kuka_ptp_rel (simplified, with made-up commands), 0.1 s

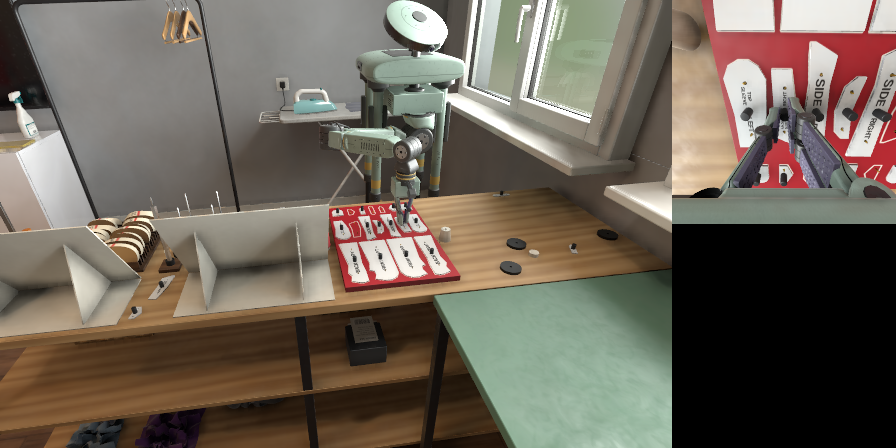R joints 83 96 -80 125 -79 94 41, 590 -130 43, 0 0 -100, 5 -100 0, 9. Torso joints 552. Base. Camera 1706 -427 666, -87 5 -49, 8 100 -4

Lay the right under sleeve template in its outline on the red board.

GRIP(0.0)
